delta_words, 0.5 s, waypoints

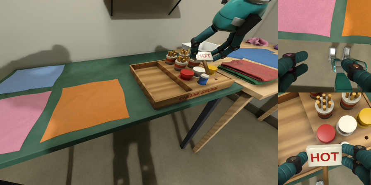R 212 109 321, -3 89 46, 100 2 3, 52, tips 0 -35 145, 12 34 146, -12 34 146. L -314 110 70, 0 100 0, 94 0 35, 54, tips 0 36 146, 12 -35 146, -12 -35 147. Base. Head -20 40. Camera 273, 0 64 76, 100 0 0

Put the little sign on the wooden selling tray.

R right 126 up 8 away 35 tipaway 27 ccw 18 tipleft 5 close 15t500507499i500495499m500496499 L right 0 open 1t500500500m500499500
